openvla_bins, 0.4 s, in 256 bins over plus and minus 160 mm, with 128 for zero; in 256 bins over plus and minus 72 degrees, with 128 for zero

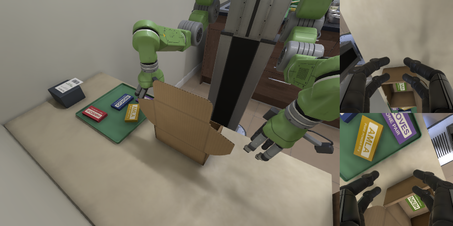R -67 -49 646, 2 71 71, 89 -33 30, 65, tips 18 -40 146, 18 40 146, -18 40 146, -18 -41 147. L 251 97 449, -13 59 80, -70 52 -49, 25, tips 18 21 147, 18 -21 146, -18 -21 146, -18 21 146. Base. Camera 542, -2 -70 -71

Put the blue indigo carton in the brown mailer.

69 109 164 129 157 157 131 128 128 128 128 128 128 128 128 128 128 128 128 128 128 128 128 128 128 52 128 128 128 128 128 128 128 128 128 128 128 128 128 128 128
